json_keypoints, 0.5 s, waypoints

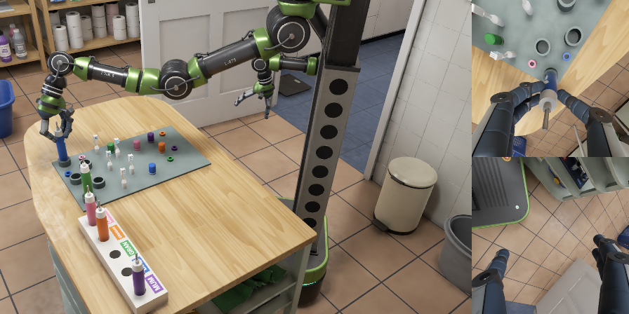R 185 -219 760, 36 0 -93, 93 0 36, 126, tips 0 -75 146, 12 74 147, -12 74 147. L 765 414 947, -2 -4 -100, 39 92 -5, 18, tips 0 18 145, 12 -17 146, -12 -18 147. Base. Camera 103 1579 1806, 6 -80 -59, -99 -12 6
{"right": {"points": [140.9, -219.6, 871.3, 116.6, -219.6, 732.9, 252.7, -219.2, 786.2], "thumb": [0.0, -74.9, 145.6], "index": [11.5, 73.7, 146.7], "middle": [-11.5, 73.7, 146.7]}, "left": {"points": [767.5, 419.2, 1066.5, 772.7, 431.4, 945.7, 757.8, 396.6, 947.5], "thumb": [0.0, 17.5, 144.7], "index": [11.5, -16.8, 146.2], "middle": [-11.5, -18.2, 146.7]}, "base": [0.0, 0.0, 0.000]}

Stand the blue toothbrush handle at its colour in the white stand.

{"right": {"points": [140.7, -219.5, 871.4, 116.6, -219.5, 733.0, 252.6, -219.0, 786.4], "index": [11.5, 73.6, 146.8], "middle": [-11.5, 73.6, 146.8]}, "left": {"points": [725.0, 440.2, 1115.4, 727.1, 445.4, 995.0, 719.1, 424.2, 996.1], "thumb": [0.0, 4.0, 139.2], "index": [11.5, -6.3, 142.2], "middle": [-11.5, -4.7, 141.8]}, "base": [0.0, -0.1, 0.000]}
